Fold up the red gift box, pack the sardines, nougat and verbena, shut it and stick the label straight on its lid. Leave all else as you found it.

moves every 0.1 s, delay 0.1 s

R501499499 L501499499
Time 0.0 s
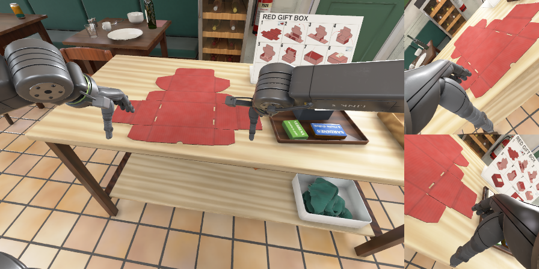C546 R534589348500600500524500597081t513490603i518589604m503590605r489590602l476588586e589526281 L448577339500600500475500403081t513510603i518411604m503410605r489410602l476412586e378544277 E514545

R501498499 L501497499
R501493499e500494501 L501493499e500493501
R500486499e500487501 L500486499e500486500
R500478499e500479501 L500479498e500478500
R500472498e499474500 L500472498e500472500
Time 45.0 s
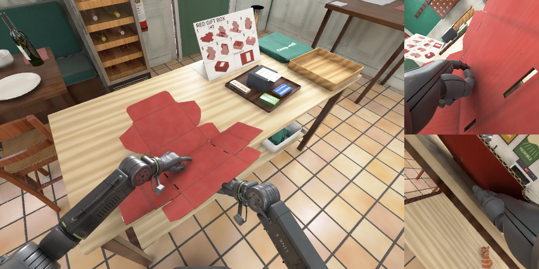C550 R511660318482597516427476564024t547587563i523620581m504628586r485622582l466604570e569626231 L477657338518598513435522428000t528434578i524401599m504466554r491468550l482468546e409616257 E500550

R521487471511500513500m499506492 Li500535507
R527491466510500511500e543476460 L501517495i500536507
R532490469507500508500m500506492r500502498 L501510495
R534482479503501503500 L499501494t500505506i500536506
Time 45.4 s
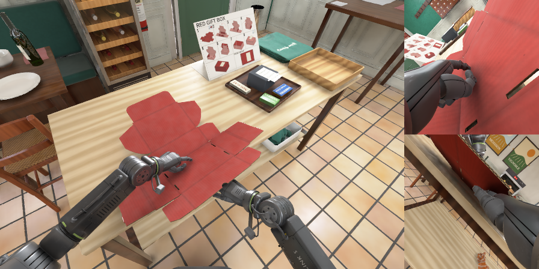C550 R516657310472593524430463561024t547587563i523620581m502627588r485619584l466604570e577622221 L477657338518598513435521427000t528435580i524402599m504466554r491468550l482468546e409616257 E500550

R534470493499501500500m500508489r500503497 L496489493t499504504i500534506
R529462511497502497500m500508489r500502498 L489484490497503505500t499499499i499534505
R519461530495504495500m499507489r500500499e505505529 L478485485498503503500t499496495
R510465546494506494500r500499500 L468491480500503501500t500495495i496525501
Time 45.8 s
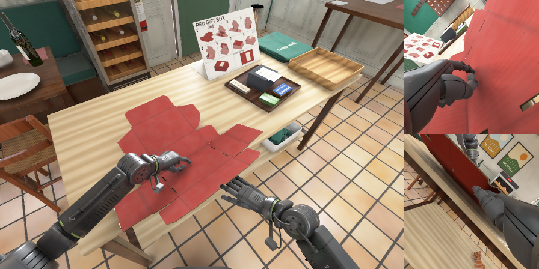C550 R526649306471592525431462561026t547587563i523620581m504630584r485622581l466604570e587616215 L476654336516598511434518428000t528440585i527417604m504466554r491468550l482468546e407615257 E500550

R503468556494508494500m499504493e474522558 L461494478501503499500t500496496
R501469560494509494500m500499501e468520565 L459494477502503498500t500497497i500491500
R499469561494509494500m501498503 L459494476502504497500i501483499
R499469561494509494500m501498503r500500501 L459494476502503496500i502478497
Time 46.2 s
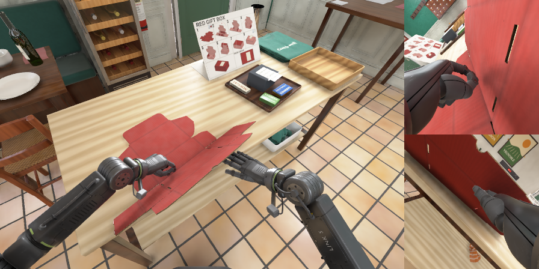C551 R529638322479596521433470568027t547587563i523620581m503633580r485621581l466604570e582621231 L465651329516598511431519430000t528438583i525433606m504466554r491468550l482468546e397609250 E500550

R499469562494509494500m501499501e485492576 L459495476502503496500t500498498i499484497
R500469562494509494500m500498502e488484575 L459495476503503496500i498488497
R500469562495509494500m500499500 L459495476503503496500i498494498
R500473552496507495500m500500499 L465495480
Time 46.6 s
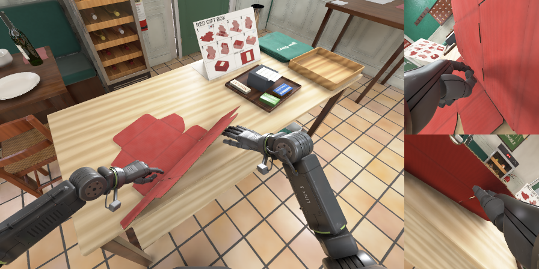C551 R530629342487598515439480577025t547587563i522620581m504629586r485622582l466604570e576621256 L452649322521597513430524433000t528435580i525411603m504466554r491468550l482468546e384598242 E500550

R500481533498505497500m500503497 L478497487501501498500
L490498493
R501497504
L500499498
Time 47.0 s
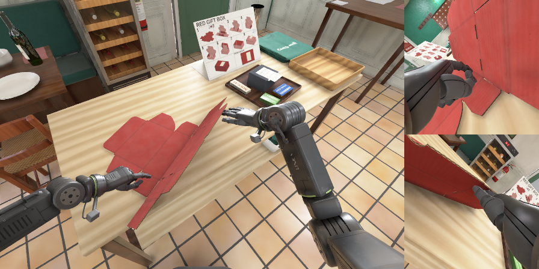C551 R530622355492599511443486581025t547587563i522620581m504628587r485621582l466604570e573616270 L443648317524596515430528434000t528435580i524408602m504466554r491468550l482468546e377587239 E500550

Rm500502497
hold
hold
Rm500501498
hold
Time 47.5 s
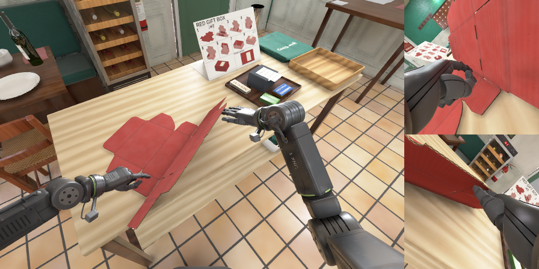C551 R530622355492599512443486581024t547587563i522620581m504628587r485621582l466604570e572616271 L443648317524596515430528434000t528435580i524408602m504466554r491468550l482468546e377586239 E500550

R501499498m500501498 L502499499
Rm500502497
R501500498
hold
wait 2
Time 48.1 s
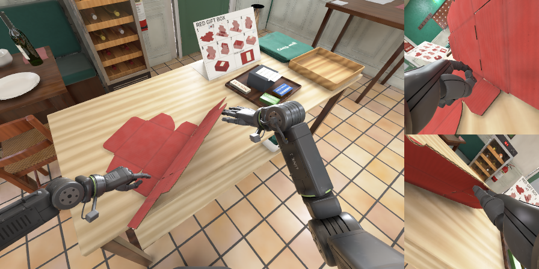C551 R530622355492599512443486581024t547587563i522620581m504627588r485621582l466604570e573616270 L443648317524596515430528434000t528435580i524408602m504466554r491468550l482468546e377586239 E500550

R511498494e515496497 L512492502498499499500
R522496488e528493492 L524484506496498497500
R531495484e534493487 L534477509494497495500
R534495482e532494484 L537475509493496495500
R534495482e533492483 L538474509493496494500
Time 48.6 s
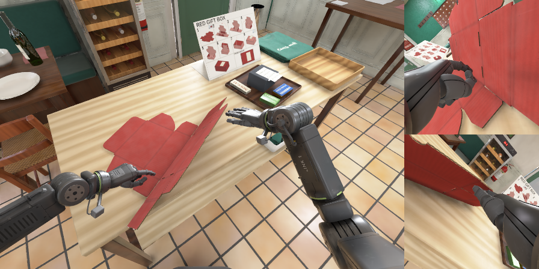C551 R535621352492599512443486581024t547587563i522620581m504627588r485621582l466604570e579614268 L449644319526596511431527432000t528435580i524408602m504466554r491468550l482468546e379590241 E500550

R533495482e535488482 L537475509493495494500
R529496485e531488485 L534480508494496495500
R523497488 L532486505495497496500
R514498492 L528495501497497498500
